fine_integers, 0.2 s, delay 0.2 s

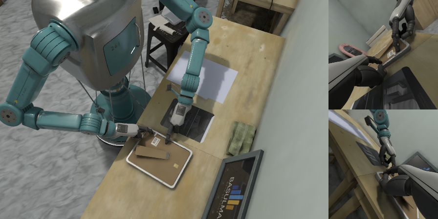R 373 -231 0, 25 16 -95, 80 51 30, 0, tips 33 78 94, 30 111 120, 6 40 64. L 485 -118 -6, 8 -28 -96, -28 92 -29, 0, tips 33 -78 94, 30 -120 117, 6 -40 64. Camera 683 -482 942, -27 40 -88, 83 56 -1
37269,-23053,48,14249,26024,4019,0,3311,7785,9450,3012,11134,12041,561,4033,6386,48525,-11764,-620,-4481,30381,-4495,0,3259,-7789,9437,2998,-11968,11654,580,-3998,6421

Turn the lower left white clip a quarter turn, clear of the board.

38449,-23155,-336,14335,26043,3896,0,3322,7800,9457,2845,10978,12113,556,4056,6438,48352,-11254,-2736,-4469,30606,-3218,0,3260,-7756,9510,2635,-8475,12616,582,-3966,6450
